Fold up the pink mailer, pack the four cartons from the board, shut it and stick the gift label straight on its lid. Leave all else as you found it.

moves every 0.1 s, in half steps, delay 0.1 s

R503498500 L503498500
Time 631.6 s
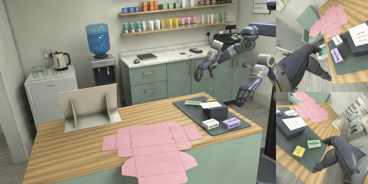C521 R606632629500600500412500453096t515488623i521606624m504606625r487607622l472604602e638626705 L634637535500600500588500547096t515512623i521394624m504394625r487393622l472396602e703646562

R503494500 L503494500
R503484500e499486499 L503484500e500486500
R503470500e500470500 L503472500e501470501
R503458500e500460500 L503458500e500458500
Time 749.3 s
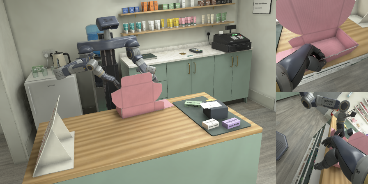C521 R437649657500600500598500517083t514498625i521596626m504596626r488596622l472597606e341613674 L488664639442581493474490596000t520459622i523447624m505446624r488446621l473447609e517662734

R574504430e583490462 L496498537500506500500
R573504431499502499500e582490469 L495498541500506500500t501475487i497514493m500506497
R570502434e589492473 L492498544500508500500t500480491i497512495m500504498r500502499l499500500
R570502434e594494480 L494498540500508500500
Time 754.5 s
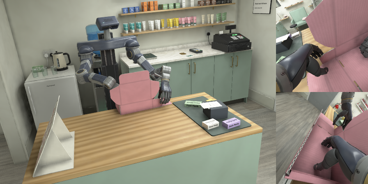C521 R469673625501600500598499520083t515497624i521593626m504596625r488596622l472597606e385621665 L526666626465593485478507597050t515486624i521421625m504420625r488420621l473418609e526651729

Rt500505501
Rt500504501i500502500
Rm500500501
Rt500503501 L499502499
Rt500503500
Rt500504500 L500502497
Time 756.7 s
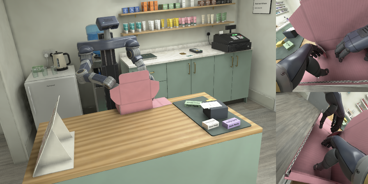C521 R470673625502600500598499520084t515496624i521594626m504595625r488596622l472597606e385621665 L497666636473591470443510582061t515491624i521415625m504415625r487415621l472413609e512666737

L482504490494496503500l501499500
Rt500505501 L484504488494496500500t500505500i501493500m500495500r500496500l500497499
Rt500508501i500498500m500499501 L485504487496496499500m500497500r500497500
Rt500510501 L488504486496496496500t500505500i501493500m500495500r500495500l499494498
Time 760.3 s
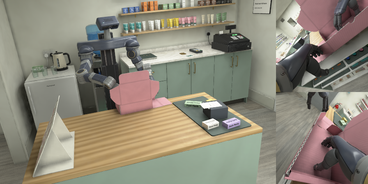C521 R470673625502600500598498520084t515496624i521593626m504595625r488596622l472597606e385621665 L511669665505597478478522595062t515492624i521415625m504414625r487414622l472411609e508675760

L457492443514470505500t499500500i500499500m500502500
Rt500504501 L452494454514470505500t500501500i500501500m500503500r500503500l500503500
L457494467512478505500t500504500i500499500l500502500
L468496479507488504500t500498500i500503500m500504500r500504500l500503500
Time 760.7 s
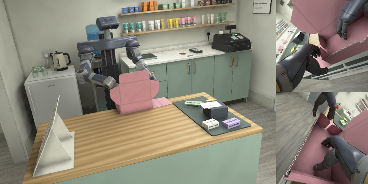C521 R470673625502600500598498520085t515495624i521595626m504595625r488596622l472597606e385621665 L504667653504599491457510590055t515487624i521418625m504416625r487415622l473414609e517665739

L474498487506494503500t500495500m500501500r500503500l500503500
L475498489506496503500t501485498i500507499m500503499r500505500l500505500
Rt500505501 L478498491506500503500t502473494i500514498m500507499
Rt500506501i500499500 L483498495503504503500t503471492i500516497m500509498r500505500l500504500
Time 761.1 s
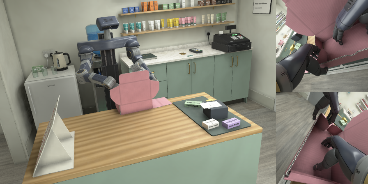C521 R470673625502600499598499520085t515495624i521595626m504595625r488596622l472597606e385621665 L498667649502600497451504587048t515483624i520421625m504419625r488420622l473418609e515661730

L486498495501506501500t506464487i500518496m500510498
L484496494501508501500t507473490i500511497m500505499
L484496494501508501500t506479493i500512498m500509499r500506500l500506500
Rt501505501 L486496495501508501500t504493499i500507499m500507500r500510500l500511500
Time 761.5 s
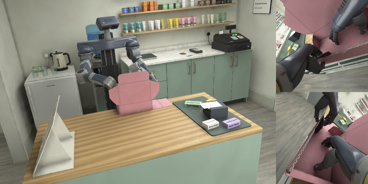C521 R470673624502600499598499520084t514496624i521594626m502595625r488596622l472597606e385621665 L494667649501600499454501589010t514459619i520438622m504430623r488424622l473422609e514660728

Rt501504501i500501500 L484498497501508501500t504498501i500505500r500511500l500511500
L483498498500510500500t504500502m500502501r500509500l500509500
L486500501500510500500t503503502i500502500r500506500
Rt501507501i500499500 L489500503499510501500t502501501i500504499l500503500
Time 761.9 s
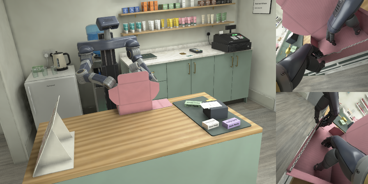C521 R470673625502600499598498520084t514495624i521595626m503595625r488596622l472597606e385621665 L492666649500600500459500591006t515459621i521439623m504436623r488436622l473434609e514659727

Rt501510501i500497500m501499500 L490502505499508501500t501495498i500506498m500501500r500503499
Rt501511501 L490502505500508500500t501491497i500508498m500502500r500503499
Rt501510501 L489500506500510500500t502480491i500515495m500506499r501505498
Rt501508501i500499500m501499501 L490500505500508500500t503475487i499518493m501507497
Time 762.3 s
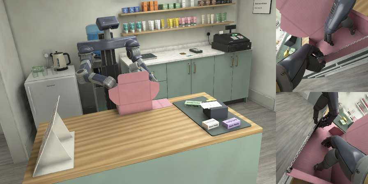C521 R470674625501600499598499520084t514496624i521594626m503595624r488596622l472597606e385621665 L490666649500600500464500593007t516460621i521439624m504438624r487439622l473437609e514660728

Rt502507501m501500501 Lt503476488i499520492m501508497l500501500
Rt502506501i499500500 L493500502501504501500t502480491i499518493m500506498r500503499l500503500
Rt502505501i499501500 L493500502t502483493i500515495
Rm500501501 Lt501488495i500511496m500504498r500502499
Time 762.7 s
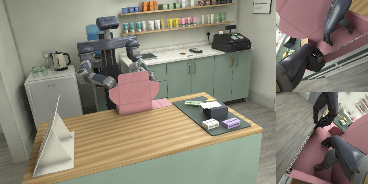C521 R470674625502600500598499520084t514495624i522594625m504595624r488596622l472597606e385621665 L489666650500600500467500594004t516459621i520440624m504439624r488440621l473438609e514660729

Rt501504501 L494498500t501492497i500508498m500502499r500501500
Ri500501500 L494480500t500497499i500503499m500501500l500499500
L496458502t500501500i500499500m500499500r500499500l500498500e512476478
L500438506497502500500t500501500i500498500m500498500r500498500l500497500e516468474
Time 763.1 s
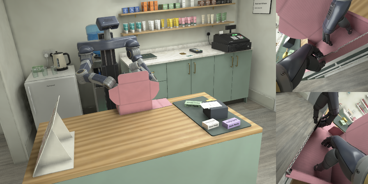C521 R470674625502600500598498521085t513495624i521594626m504594624r488596622l472597606e385621665 L489665650500600501468499595006t515460622i520439625m504439624r488440621l473440609e514659728

L508438512496504499500t500502500i500497500m500497500r500496500l500496500
L523466529486510498500t500504500i500496500m500496500r500495500l500495500
L539496546477518498500t500517501i500488500m500488500r500487500l500489500
L547512556473522497500t500526502i501480501m500480501r500480500l499481500
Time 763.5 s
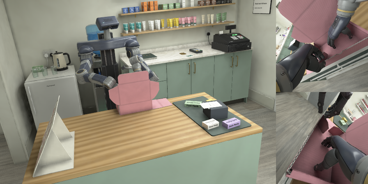C521 R470674625502600500598498521085t513495624i521595625m504595624r488596622l472597606e385621665 L491653653501600494472505596012t515462622i520435625m504436624r488436621l473435609e518656727

L547514558473522497500t500531502i501474501m500480502r500474500l498475499
L545516557473522497500t500529502i501472500m500476502r500480501l499475495
L545516557473522497500t500524500m500476500r500476500l501482494
Rt502504501 L545516557472522499500t500517498i500490499l501488494
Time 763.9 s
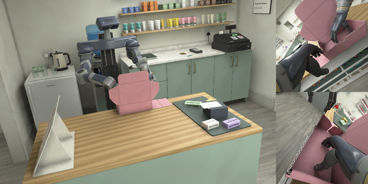C521 R470674625502600499598498520085t513495624i521595625m504594624r488596622l472597606e385621665 L501656665500596474488526596070t515495625i521407626m504412626r488410622l471407608e513671753

L547516556472522499500i500495499
L550516556471520496500
L545516552474518496500
L527510533484512497500t500501500
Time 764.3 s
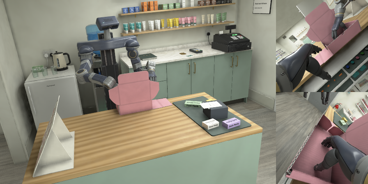C521 R470674625502600499598498521085t513495624i521595625m504594624r488596622l472597606e385621665 L511659677496588453504547588096t515511623i521396625m503394626r488394622l472396602e489680770

hold
hold
hold
hold
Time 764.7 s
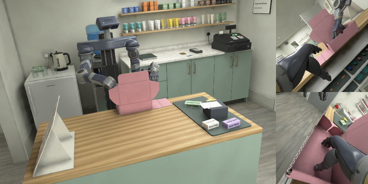C521 R470674625502600499598498521085t513495624i521595625m504594624r488596622l472597606e385621665 L515660681494585447509553584096t515512623i521396625m503394625r488394622l472396602e482680770

R493522507501498501500 L507532501487504502500
R492522512501496501500 L516564501475506504500
R491522516501494501500 L517574502471504506500
R491522519503494500500 L517574502472504504500
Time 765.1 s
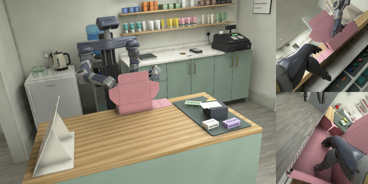C521 R469674625502600499598499522085t513495624i521595625m503595624r488596622l472597606e384622665 L516667681492579440510561579096t515512623i521396625m503394625r488393622l472396602e472680769

L519574503472506504500
R493522510503498503500 L519574503472506504500
L519574503472504504500
L517568502473504503500
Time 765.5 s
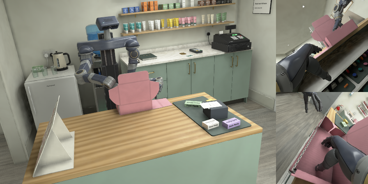C521 R469674627502600499597499524085t509496624i521595625m502596624r488596622l472597606e383622665 L520682680486563424510577563096t515512623i521396625m503394625r488393622l472396602e465679767

L510542501483502501500
hold
hold
hold
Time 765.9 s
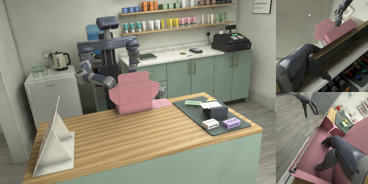C521 R469674627502600499597498524085t509496624i521595625m502596624r488596622l472597606e383622665 L523691680484552416510585551096t515512623i521396625m503394625r488393622l472396602e469680768

L499500501
L499502499500498500500
L502506483500484500500e478496491
L507510466497470500500e460492485
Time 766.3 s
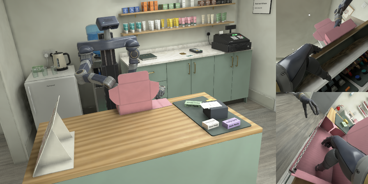C521 R469674627502600499597499524085t509496624i521595625m503596624r488596622l472597606e383622665 L523691680485553416510585552096t515512623i521396625m503394625r488393622l472396602e468680768

L509512457497464500500
L509514457497462500500
L508512459496460499500
L508508461497464500500e470492500
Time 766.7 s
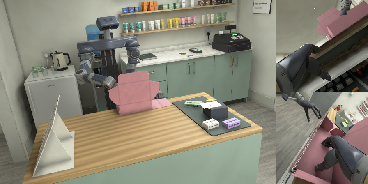C521 R469674627502600499597499524085t509496624i521595625m502596624r488596622l472597606e383622665 L525694672506551414496586551096t515512623i521396625m504394625r488393622l472396602e459678765

L507488474499478499500e489496509
L507468490499494499500
Rt506504501 L508458497500508500500
L510460498500518500500m501499500
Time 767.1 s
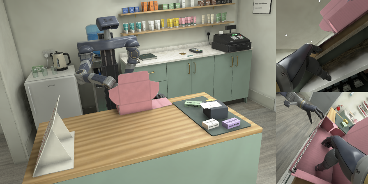C521 R469674627502600499597499524085t509496624i521595625m502596624r488596622l472597606e383622665 L528692666520550416488587548096t515512623i521396625m504394626r488393622l472396602e456677765

R496522507 L512464495500526500500
L514464491500534500500t500499500i500501500r500501500l500501501
Rt506503501 L508460488503538500500t500494502i500503501m500501500
L499454489504538498500t500485504i500507502m500505500r500504500l500503501
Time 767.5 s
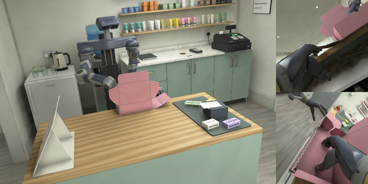C521 R469674627502600499597498524085t509496623i521596625m503596624r488596622l472597606e383622665 L530684664504550414498587550096t515512623i521397625m504395626r488394622l472396602e471680769

L494450489506538500500t500477504i500510502m500508500l500502501
L491448486507538498500t500476503i500512502m500507500r500505500l500503502
L488450484507534498500t501469500i499516501m500509500
L488454484507532498500t501480499i500511500r500505500l501504502e596474495
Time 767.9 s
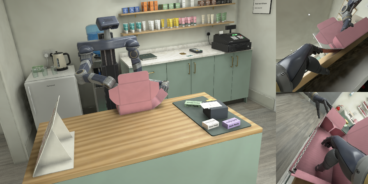C521 R469674627502600499597498524085t509495623i521595625m503596624r488596622l472597606e383622665 L528673662480554418514584552070t515491627i521409628m504403626r488398622l472399604e494679771

L488464481507528498500t501480496i500511498m500506499
L489472479507524495500t501488495i500507498m500506499l500502501
L486476479505522494500t500501498i500500499m500503500r500501500
L488476481506522497500t499510500i500502499m500510500r500515501l500512504
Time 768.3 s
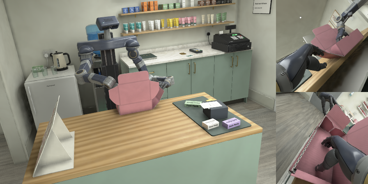C521 R469674627502600499597498524085t509495623i521595625m503596624r488596622l472597606e383622665 L525665658463559428527581552032t516465624i521424627m504412625r488403622l472403606e512673769

L486478479506522497500t499525501i500493499m500503500r500513500l500510503
L488478478506522497500t499515501i500499499m500507500r500516499l500513503
L485478475506522497500t500517500i501489499m500496500r500500499l501500500
L483478471505522494500t500506500i501494500m500499500r500501500l500501500
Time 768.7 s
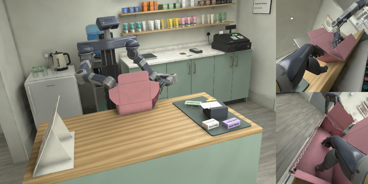C521 R469674627502600499597498524085t509495623i521595625m503596624r488596622l472597606e383622665 L522660654453563438537578550047t515483625i520422625m504419625r488417622l472414609e524666762

L481480467505524494500t500507500i501489500m500495500r500495500l500496500
L481484464504524496500t500501500i500494500m499500500r499500500l500501500
L484488467503524497500r500499500l500501500
L489490471503526497500t500497500i500503500m500504500r500504500l500503500
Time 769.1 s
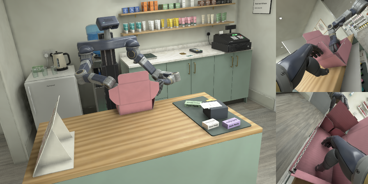C521 R469674627502600499597498524085t509495623i521595625m503596624r488596622l472597606e383622665 L518656647445567449549574545060t515490625i521414625m504416625r487415622l472412610e532657751

L492490474503526497500t500494500i500503500m500501500l499501499e518444433
L492492474500526497500t501483498i500509500m501504499r500505500l499502498e511442429
L491494471500526497500t502471494i499515499m500508499
L492492474503524497500t503461487i499522496m500513497
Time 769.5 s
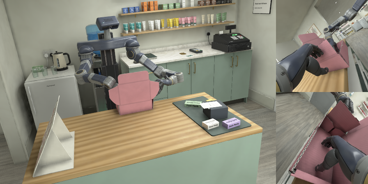C521 R469674627502600499597498524085t509495623i521595625m503596624r488596622l472597606e383622665 L516654641437568462558573535049t515483624i521419625m504419625r487419622l473419611e535645736

L492494485503514497500t499510501i500498500m500501500r500501500
L496498496t498523505m500496501
Lm500492502
L500498500500500500500
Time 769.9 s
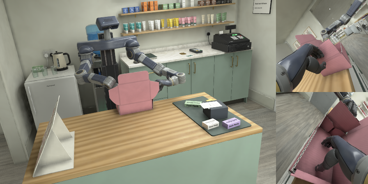C521 R469674627502600499597498524085t509495623i521595625m503596624r488596622l472597606e383622665 L515653638434569470563572529032t516473623i521427625m504425624r487421622l472419609e534637725

Li500496500m500499500
L497500500i500497501
Li500497501m500501500
Li500497501
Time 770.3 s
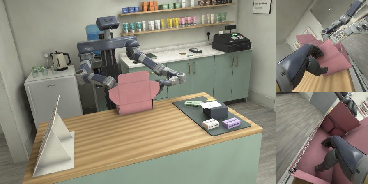C521 R469674627502600499597498524085t509495623i521595625m503596624r488596622l472597606e383622665 L515653638434569470563572529047t515484624i521423625m504421625r487421622l472419609e534637725

hold
L497500503i501498500
hold
hold
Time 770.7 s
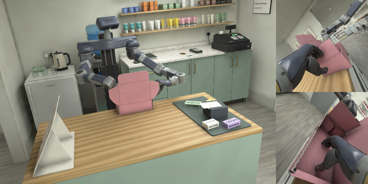C521 R469674627502600499597498524085t509495623i521595625m503596624r488596622l472597606e383622665 L515653638434569470563572529047t515484624i521422626m504422625r487421622l472419609e534637725

Li500499500
hold
L486500498499504501500
L466500496497514503500
L457504494499516504500t500502500i500497500m500498500r500498500l500498500
L460510494499512504500
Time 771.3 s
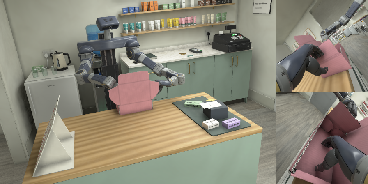C521 R469674627502600499597498524085t509495623i521595625m503595624r488596622l472597606e383622665 L512654638432568473563573525047t515484624i521422625m504422625r487421622l472419609e532637723

L466514496500506497500i500494500
L469516496504502487500
L474516496507500480500t500496500i500501500m500501500r500502500l500502500
L480514495507500477500t501490499i500507500m500502500
